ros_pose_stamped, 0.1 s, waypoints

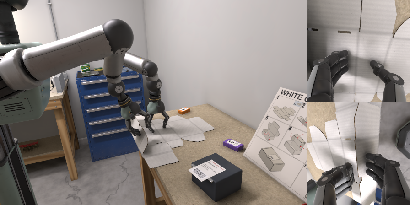R 504 -39 927, 40 0 -92, -92 1 -40, 35, tips 0 -28 145, 23 25 146, 0 25 146, -23 25 146. L 606 35 881, 1 0 -100, 100 -1 1, 53, tips 0 37 145, 23 -34 147, 0 -34 147, -23 -33 147. Base. Camera 315 -934 1367, 26 91 -33, 95 -30 -7
right_pose: {position: {x: 0.5045, y: -0.0386, z: 0.9270}, orientation: {x: -0.690, y: 0.694, z: -0.144, w: 0.146}}
right_gripper: {position: 0.0354}
right_thumb: {thumb_x: 0.0000, thumb_y: -0.0283, thumb_z: 0.1447}
right_index: {index_x: 0.0230, index_y: 0.0249, index_z: 0.1461}
right_middle: {middle_x: 0.0000, middle_y: 0.0248, middle_z: 0.1461}
right_ring: {ring_x: -0.0230, ring_y: 0.0247, ring_z: 0.1460}
left_pose: {position: {x: 0.6060, y: 0.0349, z: 0.8809}, orientation: {x: 0.710, y: 0.704, z: 0.004, w: 0.004}}
left_gripper: {position: 0.0533}
left_thumb: {thumb_x: 0.0000, thumb_y: 0.0372, thumb_z: 0.1450}
left_index: {index_x: 0.0230, index_y: -0.0343, index_z: 0.1466}
left_middle: {middle_x: 0.0000, middle_y: -0.0338, middle_z: 0.1466}
left_ring: {ring_x: -0.0230, ring_y: -0.0334, ring_z: 0.1466}
base: {forward: 0.0000, left: 0.0000, turn_left: 0.000}

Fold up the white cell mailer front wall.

right_pose: {position: {x: 0.5183, y: -0.0394, z: 0.9122}, orientation: {x: -0.689, y: 0.694, z: -0.145, w: 0.148}}
right_gripper: {position: 0.0350}
right_thumb: {thumb_x: 0.0000, thumb_y: -0.0280, thumb_z: 0.1455}
right_index: {index_x: 0.0230, index_y: 0.0247, index_z: 0.1465}
right_middle: {middle_x: 0.0000, middle_y: 0.0235, middle_z: 0.1461}
right_ring: {ring_x: -0.0230, ring_y: 0.0236, ring_z: 0.1461}
left_pose: {position: {x: 0.6033, y: 0.0358, z: 0.8687}, orientation: {x: 0.711, y: 0.703, z: 0.009, w: 0.008}}
left_gripper: {position: 0.0603}
left_thumb: {thumb_x: 0.0000, thumb_y: 0.0376, thumb_z: 0.1451}
left_index: {index_x: 0.0230, index_y: -0.0396, index_z: 0.1478}
left_middle: {middle_x: 0.0000, middle_y: -0.0407, middle_z: 0.1485}
left_ring: {ring_x: -0.0230, ring_y: -0.0427, ring_z: 0.1477}
base: {forward: -0.0001, left: -0.0002, turn_left: 0.000}
